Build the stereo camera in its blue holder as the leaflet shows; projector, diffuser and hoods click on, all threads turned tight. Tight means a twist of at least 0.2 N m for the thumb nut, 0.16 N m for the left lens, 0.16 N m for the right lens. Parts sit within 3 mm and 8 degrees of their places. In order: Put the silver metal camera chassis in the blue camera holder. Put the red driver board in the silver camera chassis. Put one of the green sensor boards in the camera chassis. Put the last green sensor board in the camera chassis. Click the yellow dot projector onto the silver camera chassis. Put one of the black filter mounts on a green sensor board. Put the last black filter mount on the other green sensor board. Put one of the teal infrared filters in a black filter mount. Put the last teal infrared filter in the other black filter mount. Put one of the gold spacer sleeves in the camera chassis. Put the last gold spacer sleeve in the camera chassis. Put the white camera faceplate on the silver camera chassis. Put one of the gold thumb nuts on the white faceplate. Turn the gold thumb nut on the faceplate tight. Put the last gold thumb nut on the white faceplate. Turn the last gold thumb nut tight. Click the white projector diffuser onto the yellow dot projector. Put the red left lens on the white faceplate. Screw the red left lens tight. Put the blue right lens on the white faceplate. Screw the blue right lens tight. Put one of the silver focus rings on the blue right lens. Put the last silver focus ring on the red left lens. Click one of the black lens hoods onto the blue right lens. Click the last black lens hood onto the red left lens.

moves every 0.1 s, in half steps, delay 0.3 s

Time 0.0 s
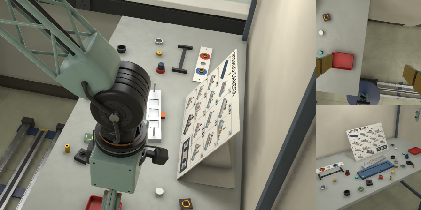C542 R490684368500600500481500402176e399527381

hold
B500502500
B500509500
B500519500
B500529500
B500537500
B500545500
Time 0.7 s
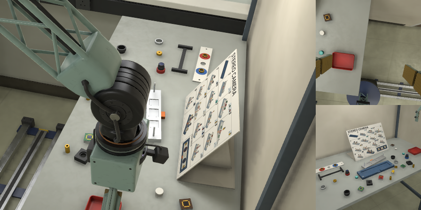C542 R491684369500600500481500402176e399527382

B500552500
B500558500
B500562500
B500566499
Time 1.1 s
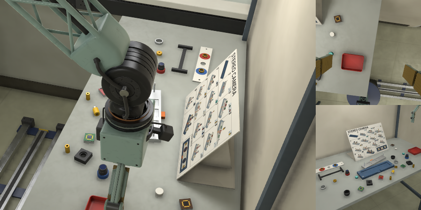C542 R493684383500600500481500402176e401527396

B500568499
B500569500
B500568500
B500566500
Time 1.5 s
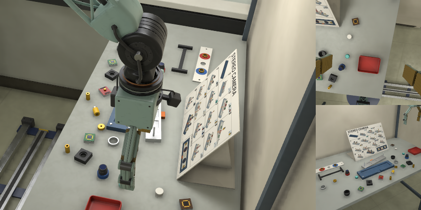C542 R499684412500600500481500402176e406527421

B500562500
B500557500
B500552500
B500545500
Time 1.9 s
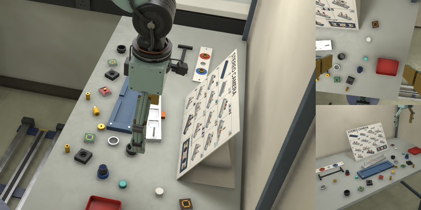C542 R504684439500600500481500402176e412527449

B500537500
B500528499
B500519499
B500509500
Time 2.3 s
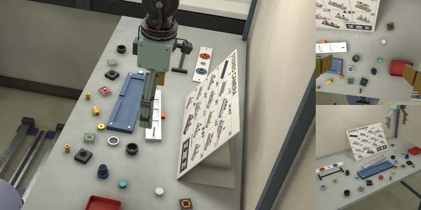C542 R508684460500600500481500402176e416527471

hold
hold
hold
hold
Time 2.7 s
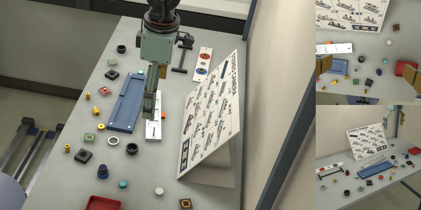C542 R509684466500600500481500402176e417527479

R501504507500504500460
R502510517500510500460
R503520533500520500460
R505528544500530500500
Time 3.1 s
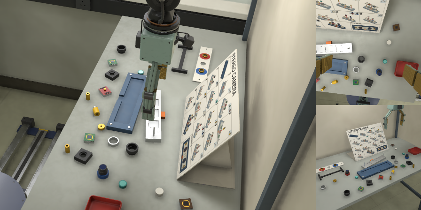C542 R509684466500600500481500402176e417527479

R508534556500534500460
R507534558500536500460
R507534558501536499460
R506534557501538499460
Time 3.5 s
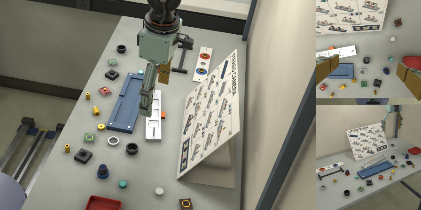C542 R510689473500600500464500407143e420528482

R506536557501538499472
R506534560501536499500
R507534558501536499500
R507534558501536499500
